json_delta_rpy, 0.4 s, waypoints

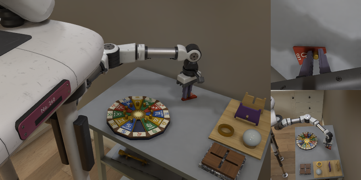R 750 -359 901, 0 0 -100, -83 56 0, 14. Base. Camera -270 -455 1609, 78 27 -57, 34 -94 1

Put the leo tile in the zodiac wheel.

{"arm": {"position": {"x": -0.1, "y": -0.1, "z": 15.0}, "rotation": {"roll": -0.1, "pitch": -0.2, "yaw": -0.3}, "grip": 0.00}}
